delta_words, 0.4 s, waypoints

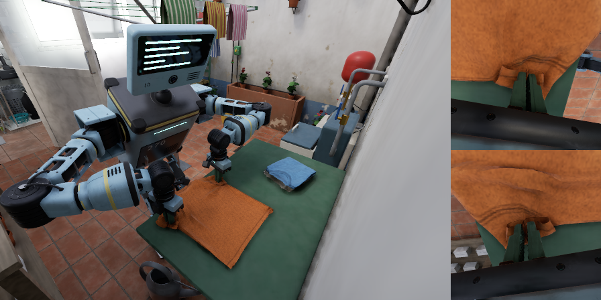R -184 612 470, 0 100 0, 86 0 -51, 7. L -15 612 694, 0 100 -1, -67 0 74, 3. Base. Camera 1409, 2 55 84, 100 -3 0

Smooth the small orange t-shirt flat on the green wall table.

R down 2 near 1 tipaway 0 close 5 L right 1 down 2 close 3
